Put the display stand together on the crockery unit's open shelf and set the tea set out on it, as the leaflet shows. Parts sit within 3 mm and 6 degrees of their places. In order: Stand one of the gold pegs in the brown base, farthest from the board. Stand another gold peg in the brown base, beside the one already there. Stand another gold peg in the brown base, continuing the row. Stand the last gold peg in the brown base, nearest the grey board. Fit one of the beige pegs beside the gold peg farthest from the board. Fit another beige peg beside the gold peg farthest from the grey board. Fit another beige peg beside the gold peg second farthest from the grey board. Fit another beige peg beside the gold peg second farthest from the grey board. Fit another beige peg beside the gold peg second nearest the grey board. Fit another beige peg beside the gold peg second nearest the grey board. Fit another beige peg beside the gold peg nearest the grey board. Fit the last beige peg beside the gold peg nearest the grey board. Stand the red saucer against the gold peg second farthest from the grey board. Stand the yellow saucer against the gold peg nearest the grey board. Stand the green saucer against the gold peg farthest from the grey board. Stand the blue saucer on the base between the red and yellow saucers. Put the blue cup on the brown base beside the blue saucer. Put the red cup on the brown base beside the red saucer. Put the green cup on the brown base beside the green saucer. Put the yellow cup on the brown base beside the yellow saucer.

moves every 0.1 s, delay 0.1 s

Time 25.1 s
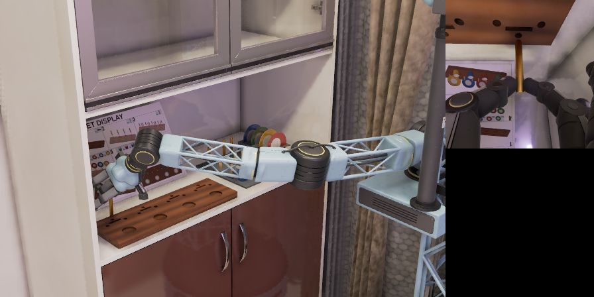C522 R407716683449573544430494429005t500485675i530598675m500513677r470598675e557682654

hold
hold
R500500500
R500502500
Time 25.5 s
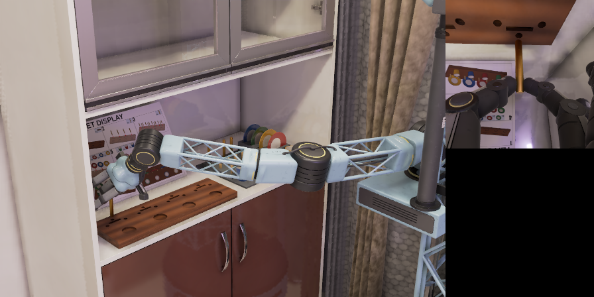C522 R407716683449573545430494429005t500485675i530598675m500513677r470598675e557682654

R501504500
R501506500
R501506500
R500505501
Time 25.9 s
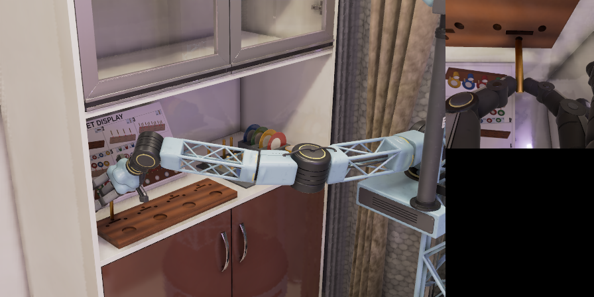C522 R407718683449573545430494429005t500485675i530598675m500513677r470598675e557683653

R500505500
R500505500
R501505500501500501500
R501505501
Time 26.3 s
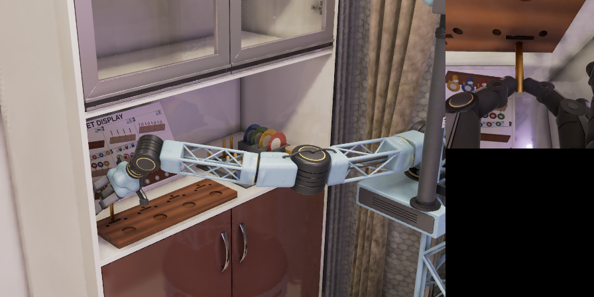C522 R407720683448573545430494429005t500485675i530598675m500513677r470598675e557685653

R501505500
R500505501
R500503501
hold
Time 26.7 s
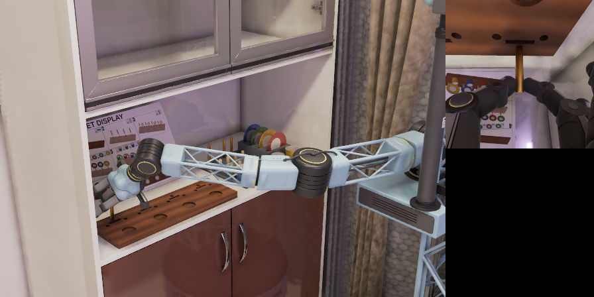C522 R407722683448573545430494429005t500485675i530598675m500513677r470598675e558686652

hold
Rt500518492i500499500m500473487r500499500
Rt500508497m500487495
Rt500499500i500501500m500499500r500501500
Ri500501500m500501500r500501500
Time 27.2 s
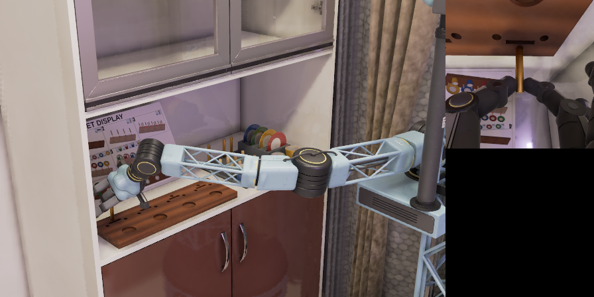C522 R407722683448573545430494429007t500484675i530597675m500514678r470597675e558686652

Rt500499500
Rm500500499
Rt500498499m500501499
Rt500495500i500505497m500505500r500505497
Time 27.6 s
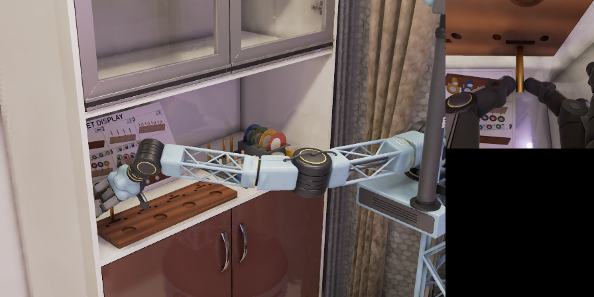C522 R407722683448573545430494429010t500482675i530598675m500516678r470598675e558686652

Rt500493500i500514492m500506500r500514492
Rt500495501i500516490r500516490
Ri500514491r500514491
R503496498
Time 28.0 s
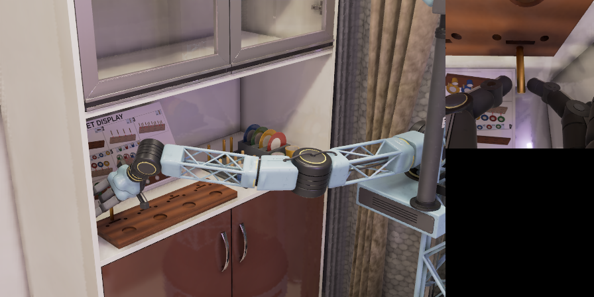C522 R407722683448573545430494429021t500476676i530612667m500521678r470612667e558686652

R506491495i500507495r500507495
R508487493
R509486494i500505496r500505496
R514486502i500507494r500507494e512496482
